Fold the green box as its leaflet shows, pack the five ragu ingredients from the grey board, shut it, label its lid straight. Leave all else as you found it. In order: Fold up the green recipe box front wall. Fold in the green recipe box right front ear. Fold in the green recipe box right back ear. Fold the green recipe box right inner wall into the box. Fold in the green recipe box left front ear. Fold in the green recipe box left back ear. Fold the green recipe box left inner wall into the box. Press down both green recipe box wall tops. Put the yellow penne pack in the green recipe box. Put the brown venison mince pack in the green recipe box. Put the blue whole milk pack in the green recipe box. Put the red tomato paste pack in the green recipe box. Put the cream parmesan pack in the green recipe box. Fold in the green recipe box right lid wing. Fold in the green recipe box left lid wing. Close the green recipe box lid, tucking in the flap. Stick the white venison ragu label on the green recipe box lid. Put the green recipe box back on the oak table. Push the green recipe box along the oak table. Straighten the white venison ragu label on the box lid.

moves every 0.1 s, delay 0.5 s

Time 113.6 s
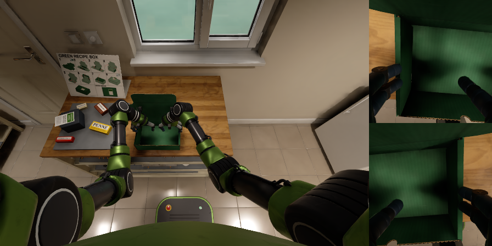C561 R483716360500600505600500500079t500451645i512547647m488548647e540650281 L443715360500600505600500501080t500549645i512452646m488452647e442655272 E500560

Ri500500501m500498501 L500514499m500502501
L500514499m500502502
Li500501501
Rm500498501 L500513499m500502503
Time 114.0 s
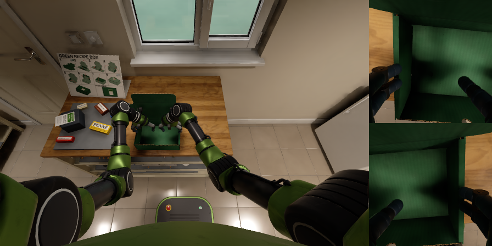C560 R482717361501600505600499501080t500451645i512548646m488549646e539650283 L442717361498600505600502501081t500549645i512452646m488451646e442655274 E500560

hold
Ri500500501 Lm500503503
Rm500498501 Li500501501m500503503
hold
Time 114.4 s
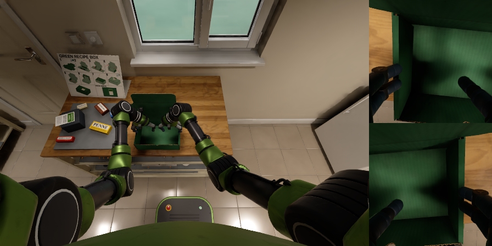C560 R482717361502600506600498501079t500451645i512548646m488548646e538650283 L442718361496600505600504501080t500549645i512452646m488451645e442655275 E500560

Lm500503504
hold
R508504494500500501500 L497504496502501495500t500506500i500494501m500496504
R522499485501501500500m500498501 L493490491504500494500i500492500m500495503
R539492474502501499500 L484481478511499494500i500494500m500493503
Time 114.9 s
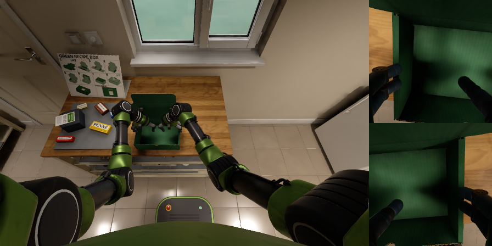C560 R482717362502600506600498501079t500451645i512547647m488548647e538650283 L442717362495600505600505502080t500549645i512452646m488451645e442655275 E500560

R552483464504503499500 L472479458519496494500m500492501
R560474457504503498500i500500499m500501499 L463478443526492496500t500501500m500497499
R565472453503505497500 L456478437530487499500m500500498
R568479459501507498500 L450474449528483500500m500501498
R570491470498509500500m500501500 L442468470523478499500
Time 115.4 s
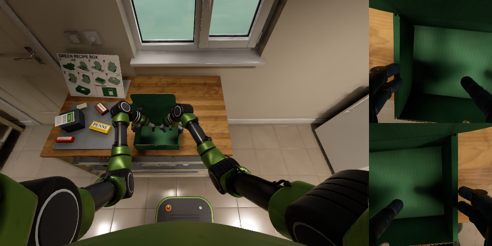C561 R488717356502600506600498501078t500451645i512548647m488546647e543652275 L441715358498600508600502502090t500554645i512446647m488448649e443656268 E500560

R572508481495512501500 L435464491518476497500m500500499
R572522490493515501500 L430462504513476494500
R570527487491516498500 L428462509510477493500
R566523478490515495500 L427461510508478492500
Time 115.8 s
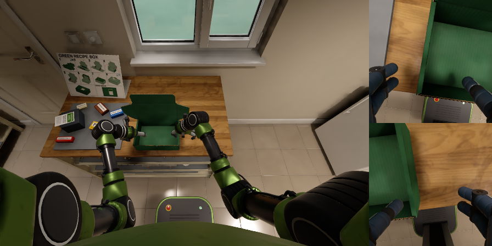C560 R507709345504599510600496496079t500451645i512547646m488547647e553658258 L428708343498593537599497513092t500555645i512446647m488446648e449659242 E500560

R553514474492511493500 L428460507507479492500
R533507479495507494500 L428458505506481491500
L429458502506482491500
L429458501505483491500
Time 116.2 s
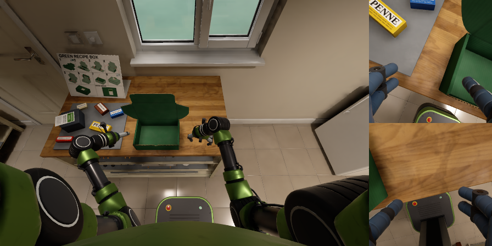C561 R532714338504600502598496480079t500451645i512548646m488548647e557659248 L403695341491585551591486539092t500555645i512446647m488446647e450659241 E500560

R502500500 L429458499504483491500
L430457497504483491500
L431456494503483491500
L431456493502483491500
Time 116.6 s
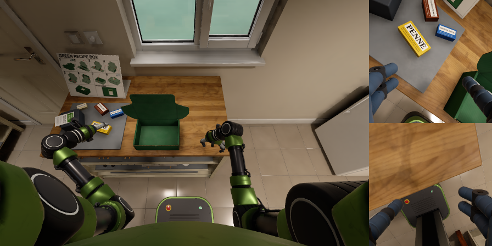C561 R543717333509599496596490473079t500451645i512548646m488548647e558659244 L383683344489583555580475554092t500555645i512446647m488446647e441659250 E500560

L431455494501482491500
L432455498499481490500
L435456504498480490500
L441459512496479491500
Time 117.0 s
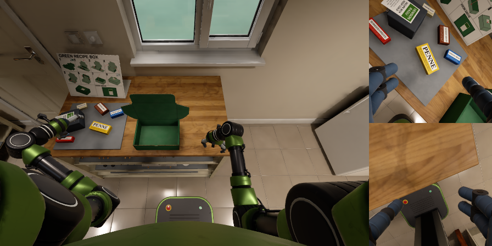C561 R544717332510599495595489472079t500451645i512548646m488548647e558659244 L361670343488582556566464567092t500555645i512446647m488446647e427656257 E500560

L455468514496482493500
R501500499 L474479511
hold
hold
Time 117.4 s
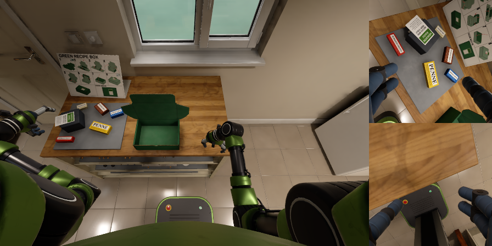C561 R544717333510599495595489472079t500451645i512548646m488548647e559659244 L338656343486584553546458578092t500555645i512446647m488446647e410649263 E500560

hold
hold
R490504484495494498500
R480510467489489495500
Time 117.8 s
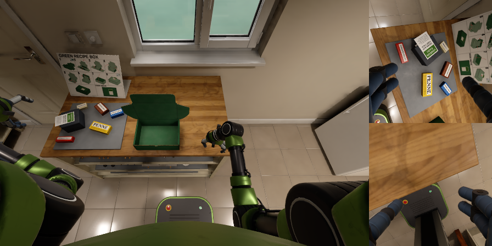C561 R544717332510599495595489472079t500451645i512548646m488548647e559659244 L327648346484586548531459586092t500555645i512446647m488446647e401643268 E500560

R474515446484484492500
R476518432481481490500
R484519423480482490500
R493519419480484491500
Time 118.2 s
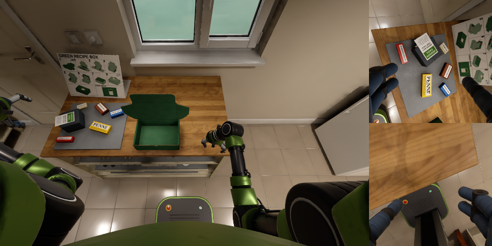C561 R542717330511599493596487475079t500451645i512548646m488548647e559659244 L326648346483586548531459586092t500555645i512446647m488446647e400643268 E500560

R504519417481488492500
R512519416483491494500
R518518417484495496500
R522516417486498498500
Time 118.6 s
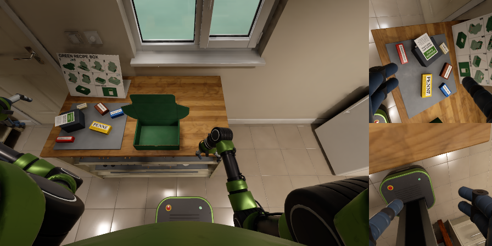C561 R536723309525594477596474498079t500451645i512548646m488548647e560659239 L327648346483586548531459586092t500555645i512446647m488446647e401643268 E500560

R523514417487501500500
R524512417488504501500
R524509417488505500500
R524506417488505499500
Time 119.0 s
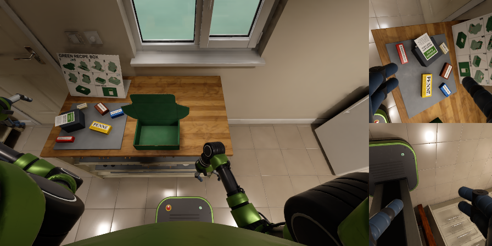C561 R539729283534586463594468513079t500451645i512548646m488548647e565657228 L327648346483586548531459586092t500555645i512446647m488446647e401643268 E500560

R524503417488505498500
R524500417487504497500
R524497417487504497500
R523495417487504496500
